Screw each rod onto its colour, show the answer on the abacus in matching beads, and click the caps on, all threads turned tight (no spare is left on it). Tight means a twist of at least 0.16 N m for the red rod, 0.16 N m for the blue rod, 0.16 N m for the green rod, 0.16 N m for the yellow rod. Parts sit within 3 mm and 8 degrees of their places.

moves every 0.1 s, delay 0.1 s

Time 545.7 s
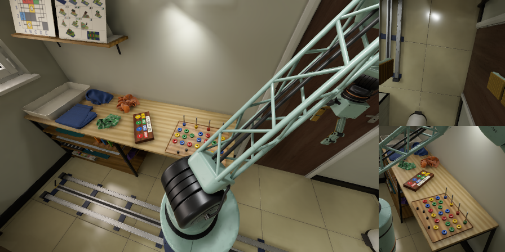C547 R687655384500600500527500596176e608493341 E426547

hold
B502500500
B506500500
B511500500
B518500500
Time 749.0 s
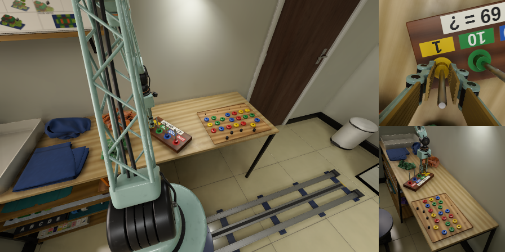C544 R431667429500600500545500411027e445478377 E392544

R501500500500542500500
R501500500500542500500
R501500500500542499500
R501500500500542499500
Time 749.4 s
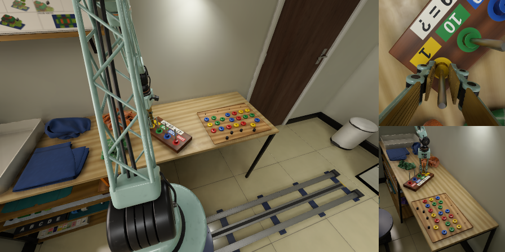C544 R431667430499600500485500401027e445478377 E392544

R500500500500542500500
R500500500500536500500
R500500500500528500500
R500500500500520500500
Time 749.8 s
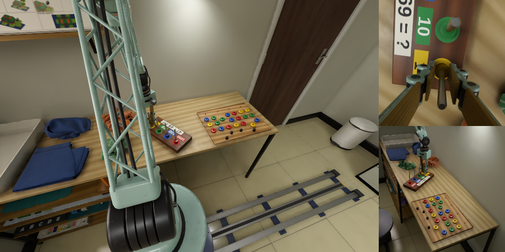C544 R431667429500600500433500425026e445478377 E392544

R500500500501515500500
R500500500500511500500
R500500500500508500500
hold
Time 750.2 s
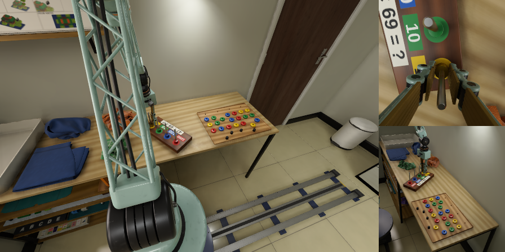C544 R431667429500600500418500443027e445478377 E392544

R500500500500502500500
hold
hold
R500500500501500500510
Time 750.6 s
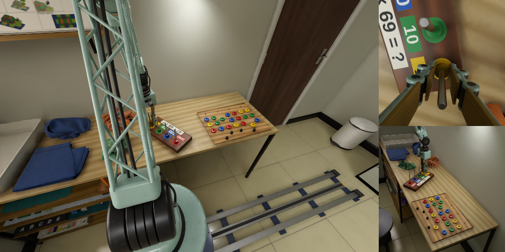C544 R431667429500600499416500446026e445478377 E392544

R500500500501500500509
hold
R500500500
hold
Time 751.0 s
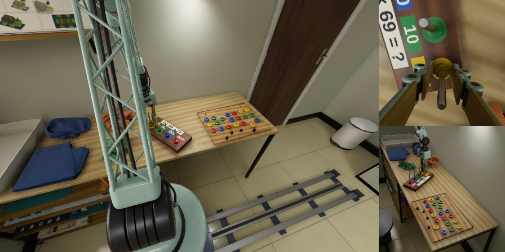C544 R431667429500600500416500446036e444478376 E392544

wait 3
R500494500
R500486500500500500518
R500472500500499500500
R500461500499497500500
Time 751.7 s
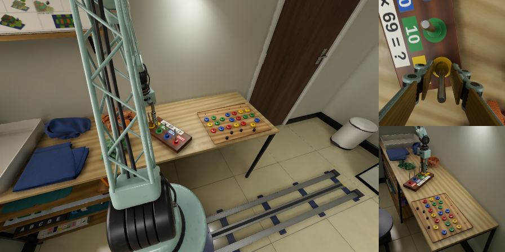C544 R431663429500600501416500446037e445476375 E392544

R500450500499495500500
R500445501500494500500
R500450500499493500500
R502459499499493500500
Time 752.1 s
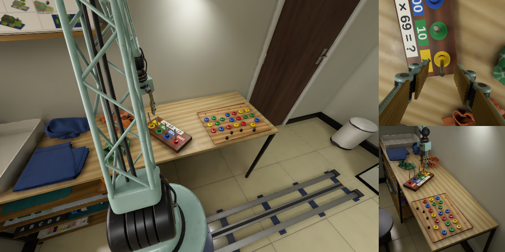C544 R431642429500600501420500440054e449466361 E392544

R513472500499492499500
R527481498499492499500
R543493498499492500500
R555501497499493500500
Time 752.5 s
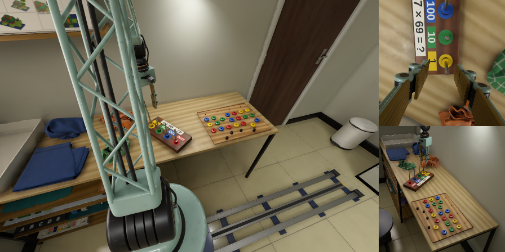C544 R438631429500600500428500431054e454459351 E392544

R561507496500493500500
R561510497500492499500
R562512496500492498500
R562514496500492498500
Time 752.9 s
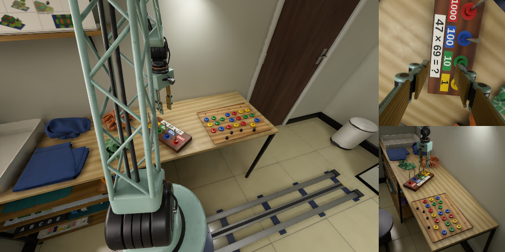C544 R463634428498600500436499423054e466459351 E392544

R561516496500493498500
R561518497500493497500
R561519496500492497500
R560519495500492497500
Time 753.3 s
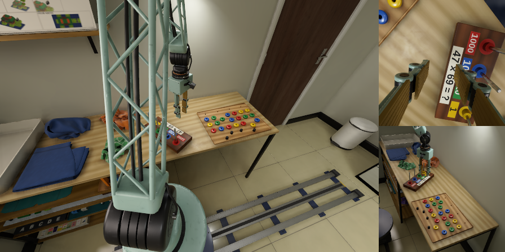C544 R489640426498600500445499417054e480461355 E392544

R560521496500492497500
R560522497500492497500
R559523496500492497500
R558525497500493497500
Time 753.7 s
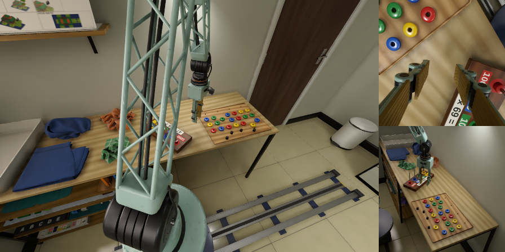C544 R514649424498600500455499411054e495466361 E392544

R555526497500493497500
R551526497500493498500
R541525497500493498500
R532523499500494497500
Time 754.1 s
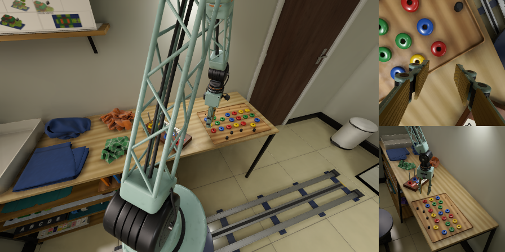C544 R536659423498600500465499406054e510473366 E392544

R519517499501496497500
R510512499
R504506500500499498500
hold
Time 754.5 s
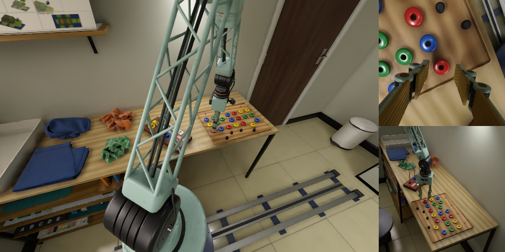C544 R543666423499600500470500405054e518479370 E392544

hold
hold
R500506500
R500511499
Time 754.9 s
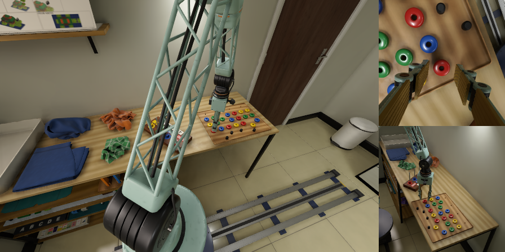C544 R543666423500600500470500405054e518479371 E392544

R500517499
R500518500
R500515501
R500510500
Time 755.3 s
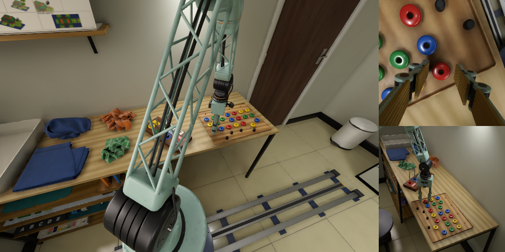C544 R543673423500600499470499405054e519483374 E392544

hold
R500501500
hold
R500500500500500500460
R500500500500500500460
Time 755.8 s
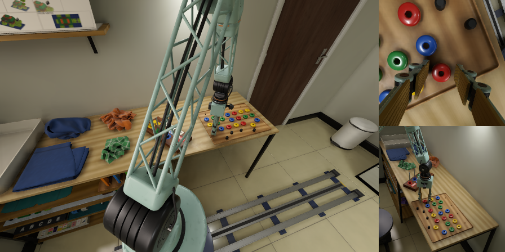C544 R543675423500600500470500405054e520484376 E392544

R500500500500500500460
R500500500500500500460
R500500500500500500462
hold
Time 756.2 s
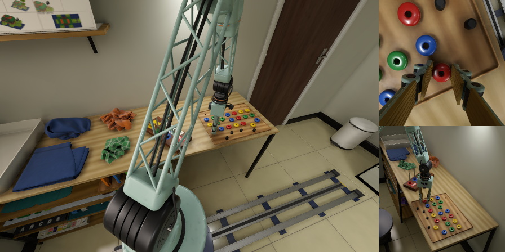C544 R543675423500600500470500405038e520484376 E392544

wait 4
R500494500
R499487500
R496477498
R491469496
R480462490500500500500
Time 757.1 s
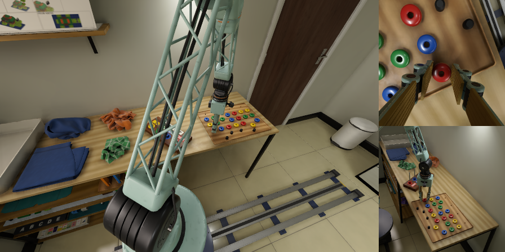C544 R543670422500600500470500405038e518481373 E392544

R469460485
R461462481
R457464479
R455468479
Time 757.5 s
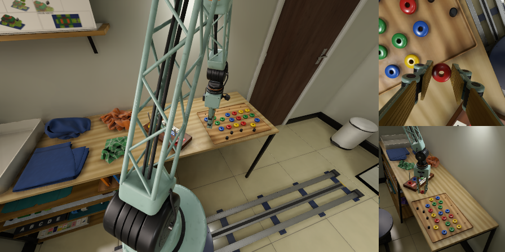C544 R531653417501600501470502405038e506468360 E392544

R454470478
R453472478
R452474477
R451477476
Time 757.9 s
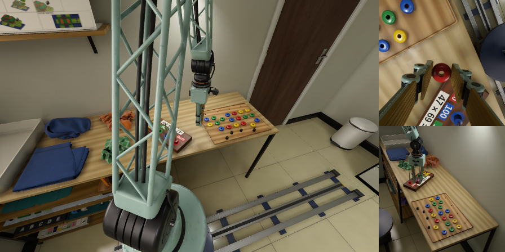C544 R512640408502600501470502405038e492457345 E392544

R451479476
R452485477
R455491478
R462499482
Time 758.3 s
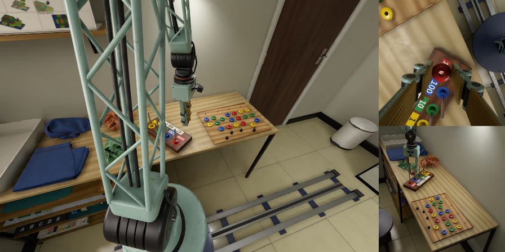C544 R492631398502600501470502405038e480450331 E392544

R471505486
R483509492
R492509496
R497506499
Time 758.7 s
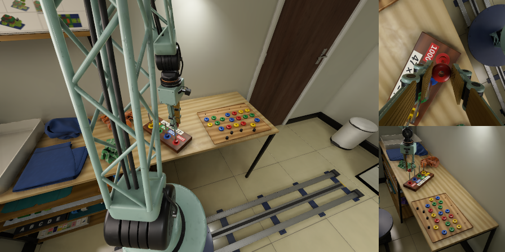C544 R479632392502600500470501405038e474448328 E392544

hold
hold
hold
R500504501
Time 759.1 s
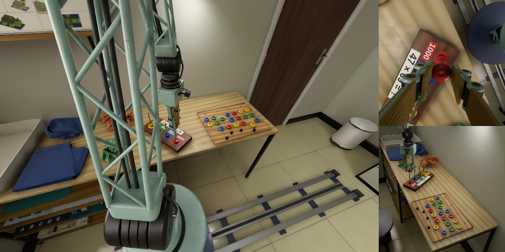C544 R479634391500600500470500405038e474449329 E392544

R500509501
R500514501
R500518500
R500526499
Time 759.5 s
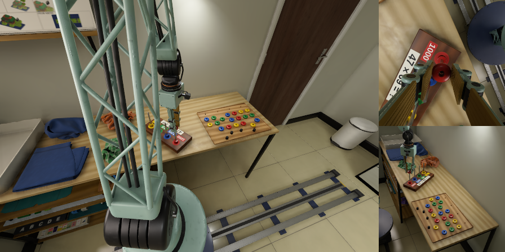C544 R479638392500600500470500405038e475450333 E392544

R500534500
R500537500
R500535500
R500530500
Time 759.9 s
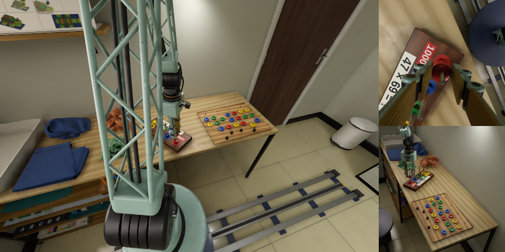C544 R479652391500600499470499405038e476457347 E392544

R500524500
R500516500
R500509499500500500512
R500503500
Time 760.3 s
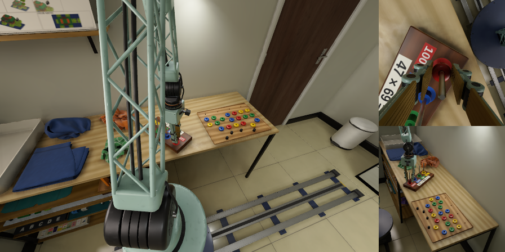C544 R479662392500600500470500405038e476463359 E392544

R500501500
hold
hold
hold
R500494500
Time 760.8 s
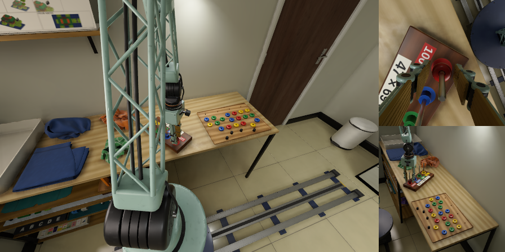C544 R479662392500600500470500405050e476464360 E392544

R500486500500499500504
R500471500501497500500
R500460500500494500500
R500451500500491500500
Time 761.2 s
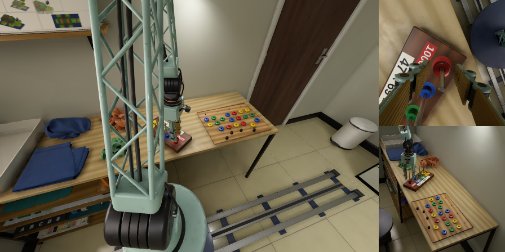C544 R479654391500600500473500404054e476460353 E392544

R503450502500489500500
R514456506499487500500
R528468513499487500500
R543484520499487500500
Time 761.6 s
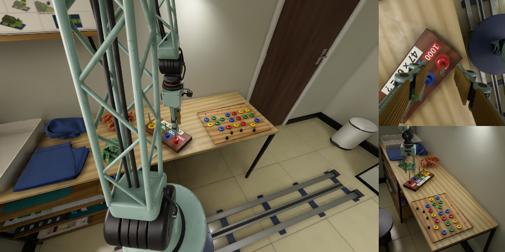C544 R482634393500600501489501401054e476450332 E392544

R553495523499486500500
R558505526499486499500
R559510526500487498500
R559515525501487498500
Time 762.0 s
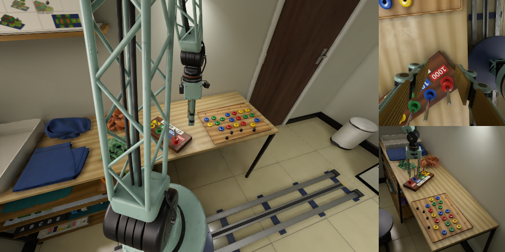C544 R504632403498600499509499400054e486452335 E392544

R559518526501486497500
R558520525501486497500
R556521525501487497500
R557524525501487497500
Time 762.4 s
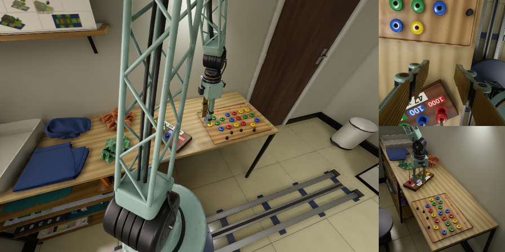C544 R527639413498600499529500404054e500459347 E392544

R556525525501486497500
R555527524501486498500
R554529523501487498500
R552531522502487497500
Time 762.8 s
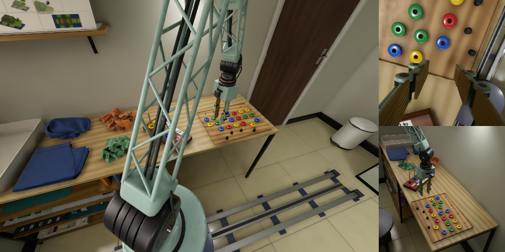C544 R550649423498600499547500412054e515470359 E392544

R547531520502487497500
R538529516502487497500
R529526512501489498500
R518519507501492498500
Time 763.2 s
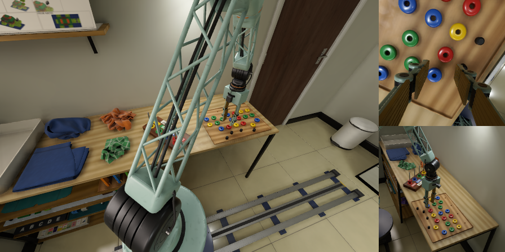C544 R567661431498600499563500422054e529483369 E392544

R510514504502495498500
R504507501
R502503500501499498500
hold
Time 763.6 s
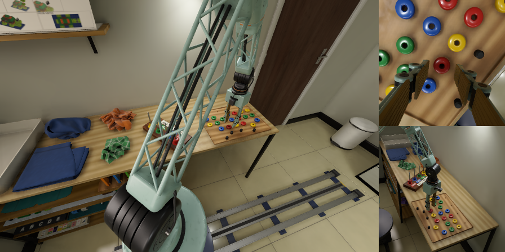C544 R571666432499600500568500426054e533488372 E392544

hold
R499506500
R499511501
R500517501
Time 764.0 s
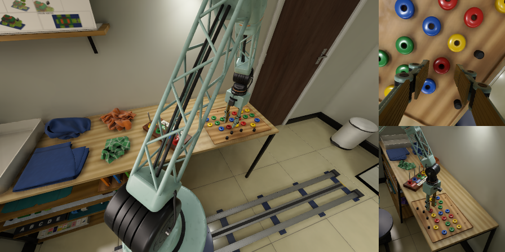C544 R571668432500600500568500426054e533488373 E392544

R500518500
R500516500
R500510500
R500504500
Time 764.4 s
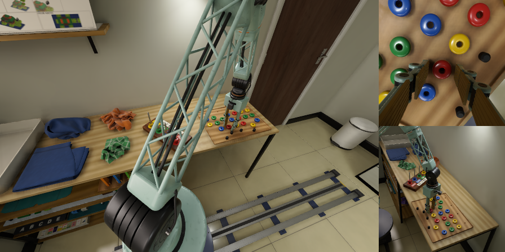C544 R571674433500600500568500426054e535492376 E392544

hold
hold
R500499500500500500460
R500500500500500500460
R500500500500500500460
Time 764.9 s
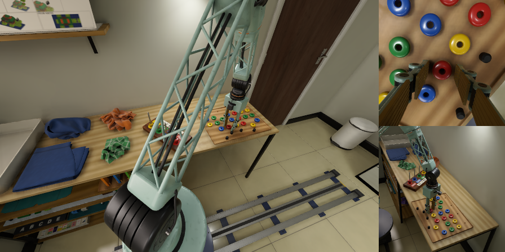C544 R571675433500600500568500426054e535493377 E392544

R500500500500500500460
R500500500500500500460
hold
hold
hold
